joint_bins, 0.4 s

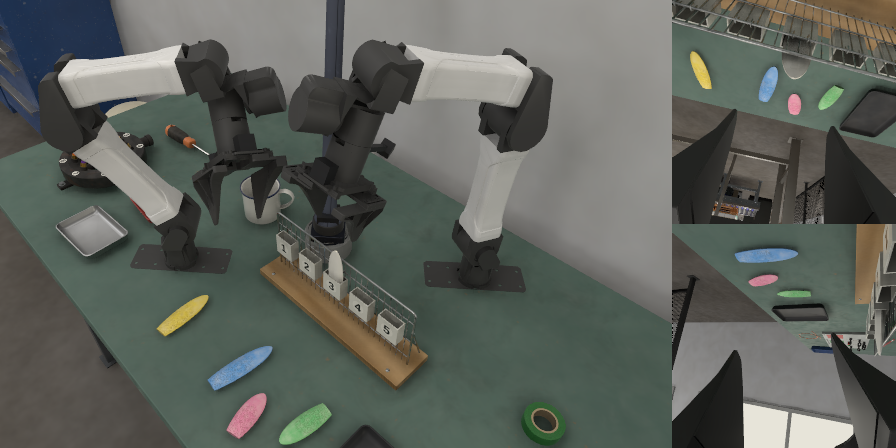R joints 96 -31 113 82 134 47, 141 -143 1056, 68 26 -69, -57 78 -26, 75. L joints 67 -1 78 80 97 25, 180 28 1089, 26 -30 -92, 65 76 -6, 75. Camera 774 58 1633, -73 -4 -68, -7 100 1

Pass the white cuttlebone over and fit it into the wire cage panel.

128 128 128 128 128 128 255 129 128 119 138 128 129 255
